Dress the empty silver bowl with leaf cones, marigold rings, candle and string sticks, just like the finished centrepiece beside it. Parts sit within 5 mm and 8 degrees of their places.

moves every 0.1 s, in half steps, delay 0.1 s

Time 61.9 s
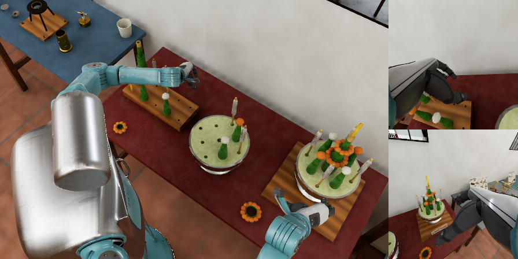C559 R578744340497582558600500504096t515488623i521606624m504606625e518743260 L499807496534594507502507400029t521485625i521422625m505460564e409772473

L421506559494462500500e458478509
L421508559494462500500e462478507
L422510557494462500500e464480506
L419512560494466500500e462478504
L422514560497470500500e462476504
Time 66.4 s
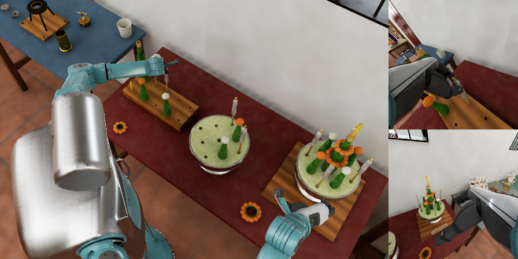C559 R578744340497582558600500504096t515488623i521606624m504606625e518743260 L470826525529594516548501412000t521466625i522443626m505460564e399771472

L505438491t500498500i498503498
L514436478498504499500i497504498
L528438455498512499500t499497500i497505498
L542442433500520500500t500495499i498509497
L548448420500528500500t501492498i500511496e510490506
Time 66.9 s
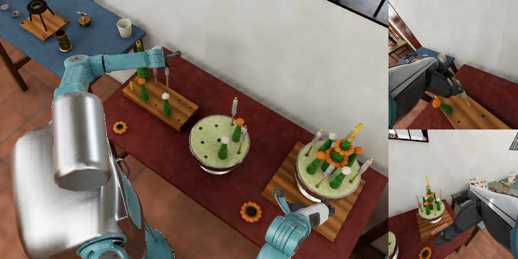C559 R578744340497582558600500504096t515488623i521606624m504606625e518743260 L476808516531594514541500409001t520467626i519442626m505460564e399766474

L548454420500534500500t502490497i501513496e509486508
L541458422499538502500
L537458423499540502500
L534460424500540500500t499495498i501501499
L532462422498540499500t499492497i501501499
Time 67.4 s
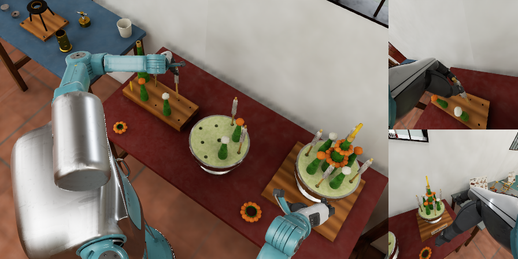C559 R578744340497582558600500504096t515488623i521606624m504606625e518743260 L486797496533594504509501400000t521467626i521444626m505460564e401763476

L531462421498540499500t498489496
L529464420498540499500t499488496i499506498
L529464420500540500500t500489497i498510497
L529464420500540500500t502491498i498512496e527500502
L532468420497538500500e533504502
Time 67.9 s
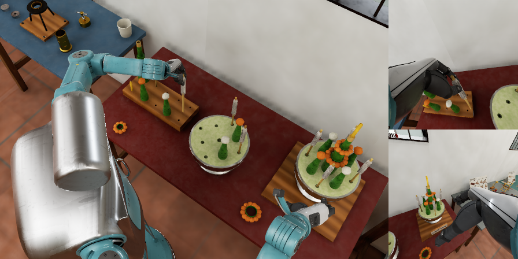C559 R578744340497582558600500504096t515488623i521606624m504606625e518743260 L494787474532594492474501404000t519463624i521441626m505460564e405763477

L532474420497538500500
L533484418500540500500
L536494418500540500500
L539506415498538499500
L543514407498536499500
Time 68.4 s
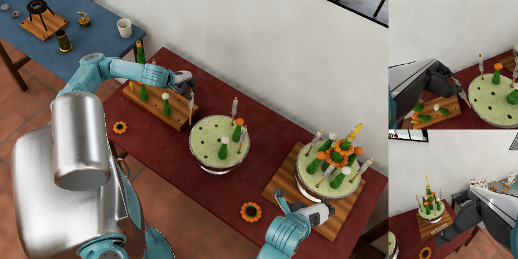C559 R578744340497582558600500504096t515488623i521606624m504606625e518743260 L503784452527594481443500418000t519464625i521441626m505460564e417768474

L545520404498530499500
L545522404500524500500
L538522419500514500500
L527516444
L515508471498502499500
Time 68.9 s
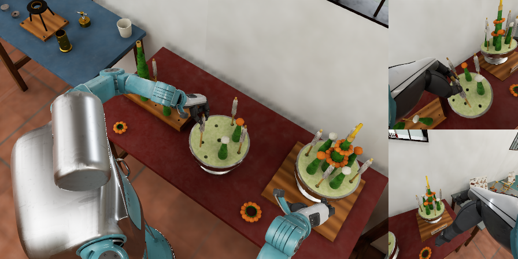C559 R578744340497582558600500504096t515488623i521606624m504606625e518743260 L513789431524594477429500430000t519464625i521441626m505460564e432777465

L507504485
L502502491
L501502496
hold
hold
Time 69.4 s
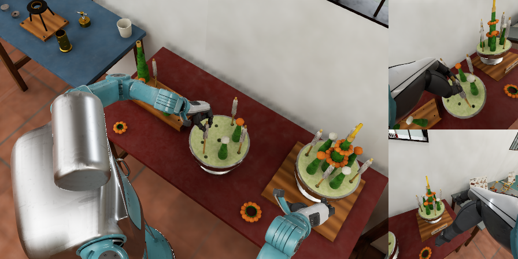C559 R578744340497582558600500504096t515488623i521606624m504606625e518743260 L514790428524594476429500430000t519464625i521441626m505460564e434778464

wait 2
L503500497
L507500495
L508500494
L509502492
L508506494
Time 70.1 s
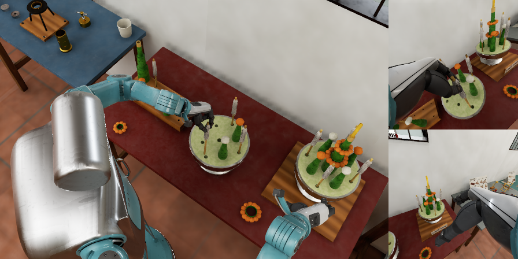C559 R578744340497582558600500504096t515488623i521606624m504606625e518743260 L515790427524594476428500430000t519464625i521441626m505460564e435779463

L507508495
L504510495
L503510497
L501510498
L500512500
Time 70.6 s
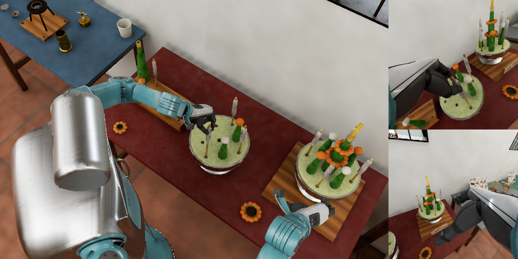C559 R578744340497582558600500504096t515488623i521606624m504606625e518743260 L517792426524594476428500430000t519464625i521441626m505460564e436780462

L500512500
L498512499
L497510497501500498500
L495510496504500498500e495498503
L495510496
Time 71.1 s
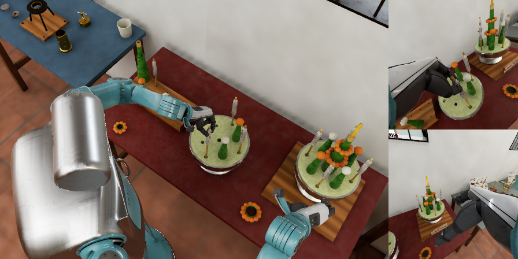C559 R578744340497582558600500504096t515488623i521606624m504606625e518743260 L516795426525594477428501430000t519464625i521441626m505460564e434781462

L495510496501500498500
L495512496
L498510499
L500510500
L500512500
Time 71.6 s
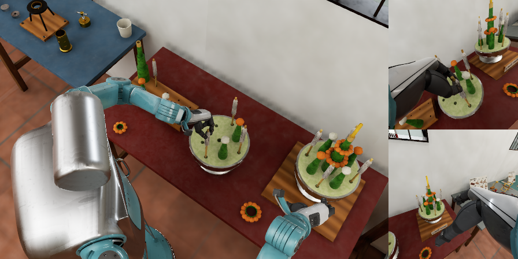C559 R578744340497582558600500504096t515488623i521606624m504606625e518743260 L515798425525594478428503430000t519464625i521441626m505460564e432781462

L498512499
L498512499
L500512500
L500512500
L500512500
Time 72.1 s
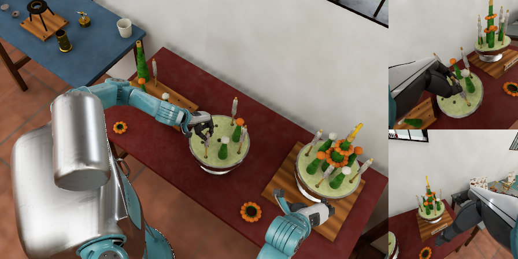C559 R578744340497582558600500504096t515488623i521606624m504606625e518743260 L515801425525594478428503430000t519464625i521441626m505460564e431782461

L500512500
L500510500
hold
hold
Lt503505500i500498499
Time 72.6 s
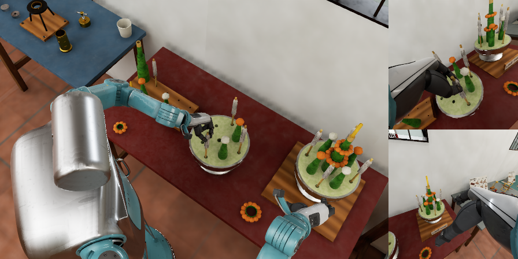C559 R578744340497582558600500504096t515488623i521606624m504606625e518743260 L515803425525594478428503430000t520464625i521441626m505460564e430783461

Lt506509500i500495500
Lt508511499i500493500
Lt504507499i500497500
Lt498499500i500502500
Lt495495501i500504500
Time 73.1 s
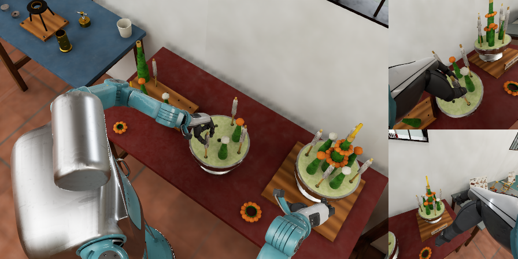C559 R578744340497582558600500504096t515488623i521606624m504606625e518743260 L515803425525594478428502430009t525473624i521438626m505460564e430783461

hold
Lt497496500
Li500501500
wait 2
Lt500516500i499493500
hold
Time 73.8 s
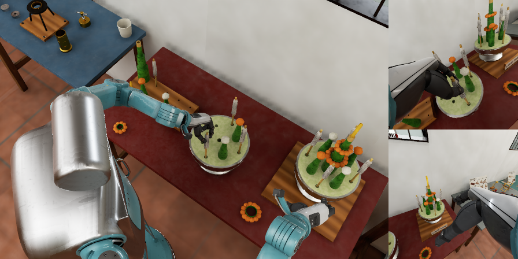C559 R578744340497582558600500504096t515488623i521606624m504606625e518743260 L515803425525594478428503430006t521471625i521439626m505460564e430783461

Lt500514500i500493500
Li500493500
Li500492500
Li500492500
Li500493500
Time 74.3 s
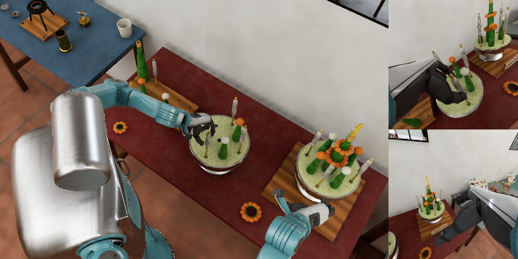C559 R578744340497582558600500504096t515488623i521606624m504606625e518743260 L515803425525594478428503430026t521484625i521426626m505460564e430783461

hold
hold
hold
hold
L487500515
L473500535500498500500
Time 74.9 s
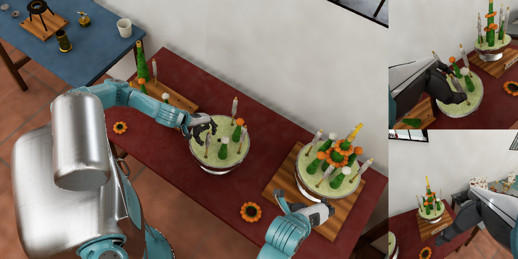C559 R578744340497582558600500504096t515488623i521606624m504606625e518743260 L515803425525594478428503430029t521485625i521422626m505460564e429782462

L455498559500492500500
L445498577500486500500
L442498590500478500500e418450546
L443498591500472500500e424444543
L447498586498466499500
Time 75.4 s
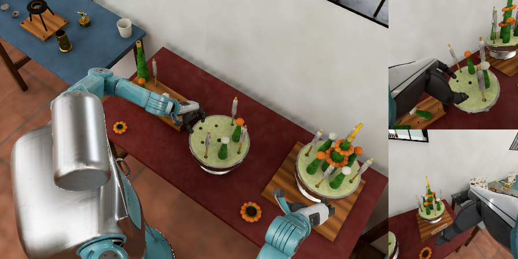C559 R578744340497582558600500504096t515488623i521606624m504606625e518743260 L503802443528594481437503422029t521485625i521422626m505460564e410772472

L451498579498462499500
L454498572500462500500
L457498569500462500500
L455496567500462500500
L457496566500460500500
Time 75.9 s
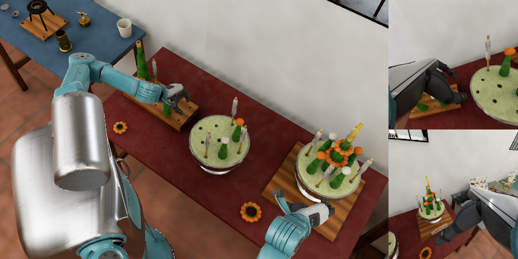C559 R578744340497582558600500504096t515488623i521606624m504606625e518743260 L491802463534594490466502406029t521485625i521422626m505460564e399762476

L455496564500460500500
L454496563500462500500e477450512
L454496563500462500500e477442515
L454496563500462500500
L452496562500460500500
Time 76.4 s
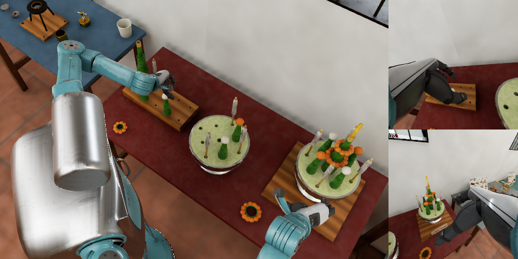C559 R578744340497582558600500504096t515488623i521606624m504606625e518743260 L479801480536593501500501400029t521485625i521422626m505460564e393749479

L452494562501462498500e506386518
L454494560501462498500e524352518
L452492565500460500500e527378505
L452494562498460499500
L452492565500460497500
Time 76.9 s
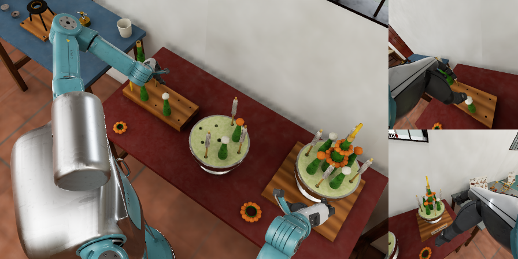C559 R578744339497582558600500504096t515488623i521606624m504606625e518743260 L467799497534593514535501406029t521485625i521422626m505460564e396722481

L452494562501462498500
L454496560500462500500
L456496560500462500500
L456496560500462500500
L454498560500462500500e500496500
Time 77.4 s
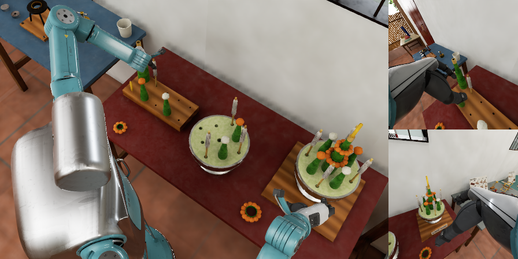C559 R578744340497582558600500504096t515488623i521606624m504606625e518743260 L453798515528592526567500426029t521485625i521422626m505460564e395717480

L451498566501462498500e500496500
L446498575503464500500
L442500580503466500500
L453508573500474500500
L468522562500482500500
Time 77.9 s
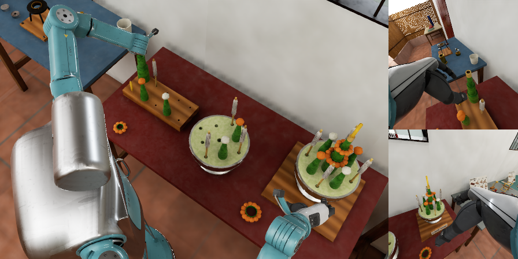C559 R578744340497582558600500504096t515488623i521606624m504606625e518743260 L441798532521592534585500448029t521485625i521422626m505460564e395718481

L488544548
L503560539
L507566532
L509564526503498500500e499632483
L511556520
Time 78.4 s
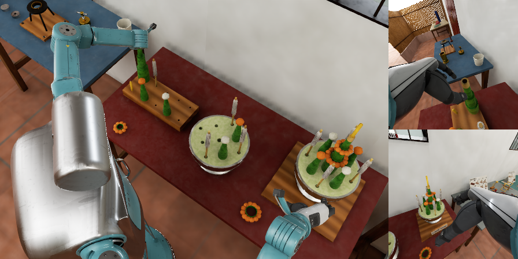C559 R578744340497582558600500504096t515488623i521606624m504606625e518743260 L439812544519592534588500453029t521485625i521422626m505460564e393746480

L511546515
L511532512
L508522507
L505512504
hold
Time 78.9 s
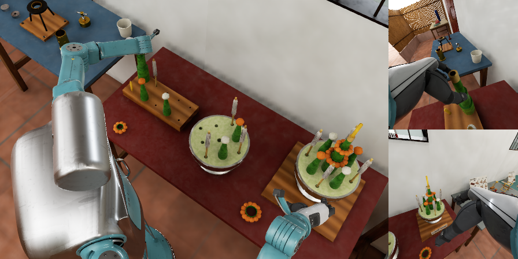C559 R578744340497582558600500504096t515488623i521606624m504606625e518743260 L441820547518592535588500453029t521485625i521422626m505460564e397757478

hold
L499500502
hold
hold
hold
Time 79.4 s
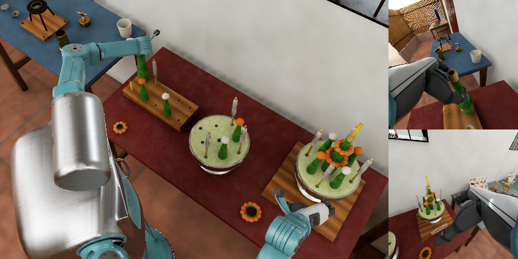C559 R578744340497582558600500504096t515488623i521606624m504606625e518743260 L441820547519592536588500453029t521485625i521422626m505460564e397757478

Lt500484500i501509500
Li501507501
Lt500485500i501507501
Li500508500
Li500510499
Li499509499
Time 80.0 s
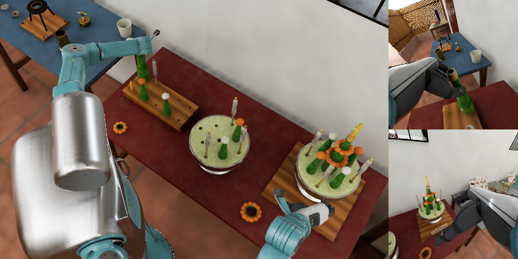C559 R578744340497582558600500504096t515488623i521606624m504606625e518743260 L441820547519592536588500453007t521468625i522433627m505460564e397757478

Lt500498499i499509498
Lt500495498i499511497
Lt500492498
Lt500489497
Lt501486496
Lt501483495
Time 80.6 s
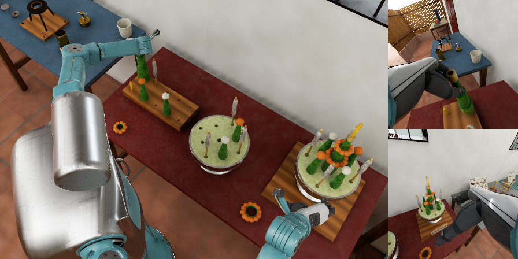C559 R578744340497582558600500504096t515488623i521606624m504606625e518743260 L441820547519592536588500453005t520469625i521438626m505460564e397757478

hold
L501498498
L501496498
L500490500
L500480500
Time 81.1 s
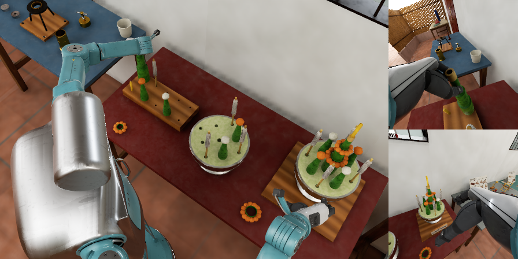C559 R578744340497582558600500504096t515488623i521606624m504606625e518743260 L441819547518592536588500453003t520466624i521436626m505460564e397757478

L500468500
L502458501
L503448503
L509442505
L519440508500504500500
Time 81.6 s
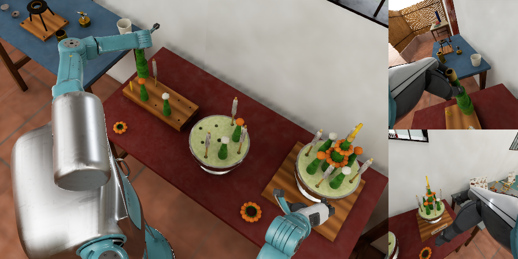C559 R578744340497582558600500504096t515488623i521606624m504606625e518743260 L442809547519592536588500453003t520466624i521436626m505460564e396750480

L534440513500506500500
L549446516500510500500
L566454515500516500500
L577460508500524500500
L582464497500530500500
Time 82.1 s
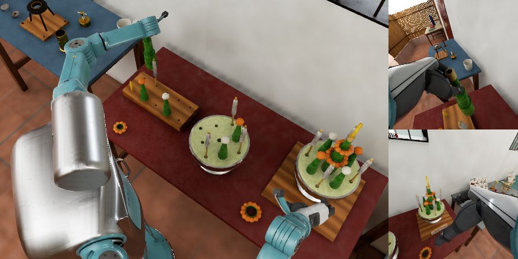C559 R578744340497582558600500504096t515488623i521606624m504606625e518743260 L458795550523592532580500441003t520466624i521436626m505460564e405753480

L582468481500536500500
L579472463500538500500
L571474448501540498500
L566476435501540498500
L561476426498540499500e486484504
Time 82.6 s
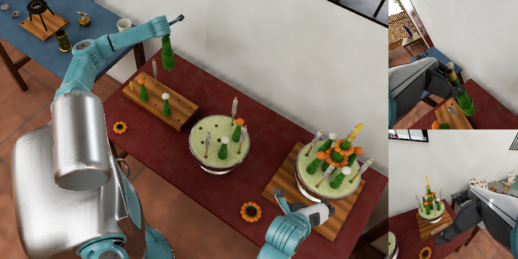C559 R578744340497582558600500504096t515488623i521606624m504606625e518743260 L478788538533592523555501417003t520466624i521436627m505460564e408754480

L556476419498540499500e489486504
L553476414498542499500e490490502
L551478410498542499500e494496500
L551476407500540500500e502498501
L551478407500540500500
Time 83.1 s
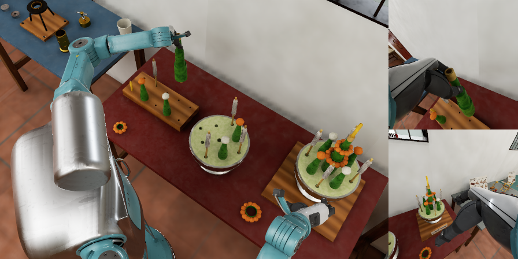C559 R578744340497582558600500504096t515488623i521606624m504606625e518743260 L492782514539592510522501403003t520466624i521436627m505460564e406752481

L551478407497540500500
L551480407497542500500
L552482405498542499500
L552482405498540499500
L551486404500540500500
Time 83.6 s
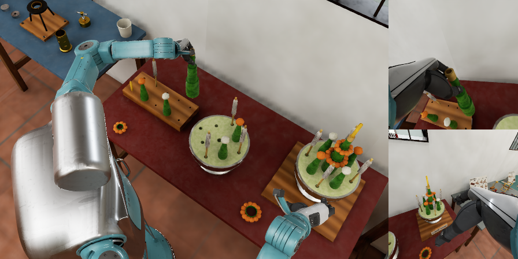C559 R578744340497582558600500504096t515488623i521606624m504606625e518743260 L505777489539592494486500401003t520466624i521436627m505460564e413756480

L552490402500540500500
L552496402498536499500e550520488
L553500401498532499500e557522483
L552508402500528500500e561524478
L551512404500524500500
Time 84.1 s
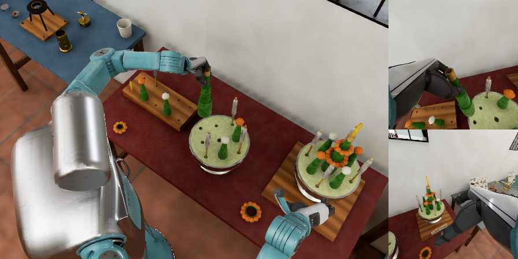C559 R578744340498582558600500504096t515488623i521606624m504606625e518743260 L517777466536592484460500408003t520466624i521436627m505460564e427762476

L546514416498516499500
L540514426498510499500
L530514441498506499500
L521510457
L514506475
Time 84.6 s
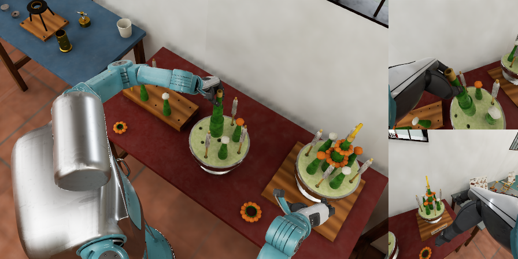C559 R578744340497582558600500504096t515488623i521606624m504606625e518743260 L527781448535592480451500413003t520466624i521436627m505460564e439768469

L508504488
hold
L500500497
hold
hold
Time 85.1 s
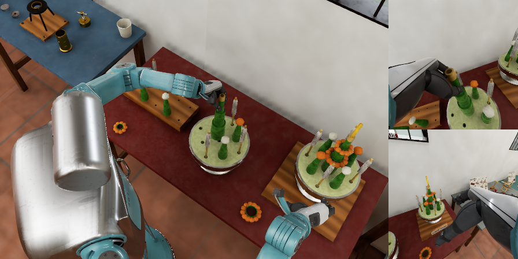C559 R578744340497582558600500504096t515488623i521606624m504606625e518743260 L527781446535591480451500413003t520466624i521436627m505460564e441769468

hold
hold
hold
hold
L502500501
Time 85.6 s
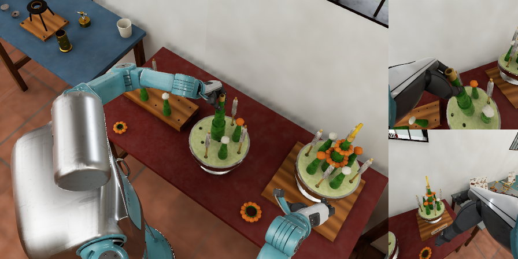C559 R578744340497582558600500504096t515488623i521606624m504606625e518743260 L527781446535591480451500413003t520466624i521436627m505460564e441769468

L506500502
L510500503
L510500503
L510502503
L509504502
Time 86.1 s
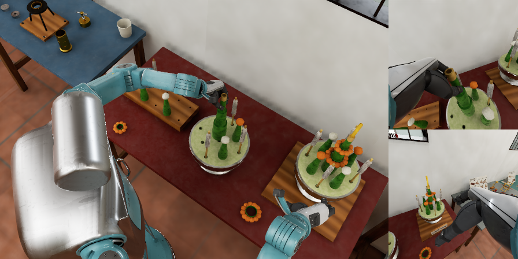C559 R578744340497582558600500504096t515488623i521606624m504606625e518743260 L530782447535591480451500413003t520466624i521436627m505460564e442769467

L506506502
L504508501
L502510501
L500510500
L500510500502500501500
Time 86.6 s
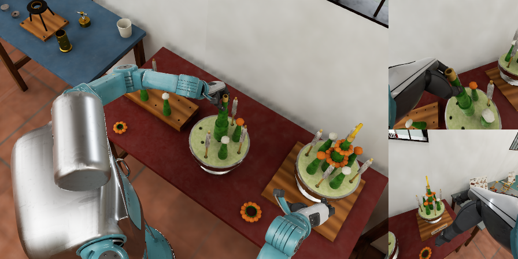C559 R578744340497582558600500504096t515488623i521606624m504606625e518743260 L531784447535592480451500413003t520466624i521436627m505460564e442770467

L498510499
L498510496
L499508492503500500500
L499506489504500498500
L499504489504500498500
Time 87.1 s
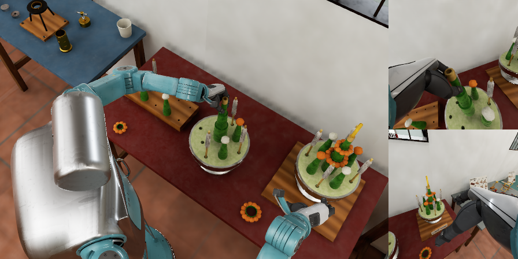C559 R578744340497582558600500504096t515488623i521606624m504606625e518743260 L530786446535592482451502413003t520466624i521436627m505460564e442771466

L498504490506500500500
L498506490
L498506493503500500500
L498510496
L500510500
